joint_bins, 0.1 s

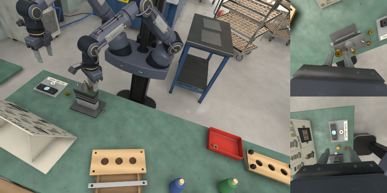R joints 13 24 1 83 -21 70 -96, 489 -369 1032, 0 0 -100, -100 0 0, 60. L joints -52 65 -39 63 19 71 172, 524 -87 979, 0 0 -100, -49 -87 0, 32. Torso joints 535. Base. Camera 1032 253 1576, -68 -10 -73, -31 94 16

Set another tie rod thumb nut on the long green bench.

128 128 128 128 128 128 128 138 132 126 136 127 120 127 93 74 128 128 128 128
